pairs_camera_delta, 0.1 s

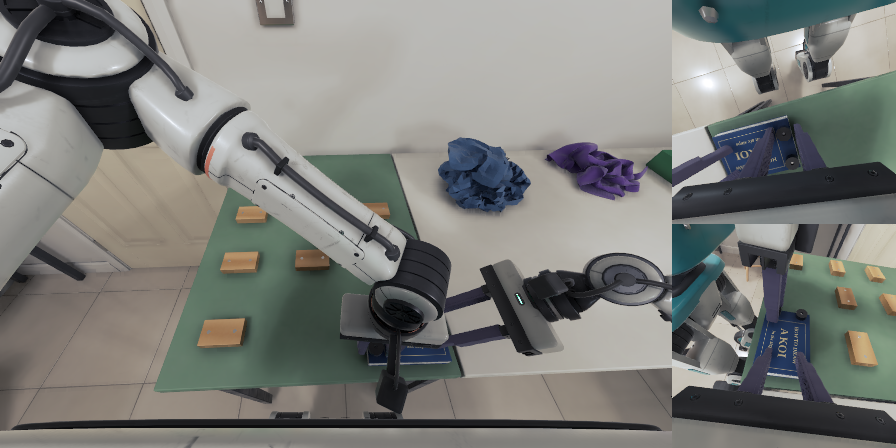R 182 192 446, -68 48 56, -2 -77 64, 44. L 71 218 424, 0 64 77, -100 -7 6, 38. Base. Head 0 50. Camera 508, 0 -64 -77

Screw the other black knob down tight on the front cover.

R: position x=+1 y=+3 z=+3 rotation rx=+0.0 ry=+0.4 rz=-0.2 | L: position x=+1 y=+1 z=+1 rotation rx=-0.5 ry=-17.0 rz=-20.3 grip=-24 | base forward=+0 left=+0 turn_left=+0.0
